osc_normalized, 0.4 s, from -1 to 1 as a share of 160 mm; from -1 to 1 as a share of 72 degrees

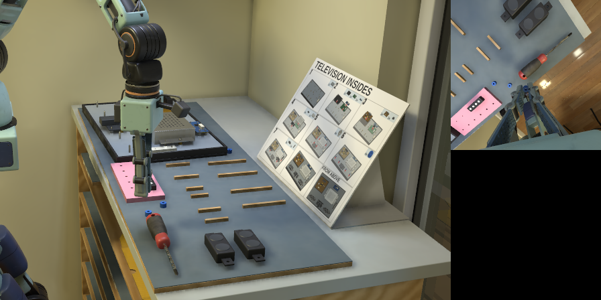R 322 -329 108, 0 -1 -100, -45 -89 0, 12. Base. Camera 57 -1533 644, 32 88 -35, 95 -32 4

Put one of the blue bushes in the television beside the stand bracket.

[0.052, 0.591, 0.000, -0.002, -0.001, 0.114, 0.89, 0.000, 0.000, 0.000]
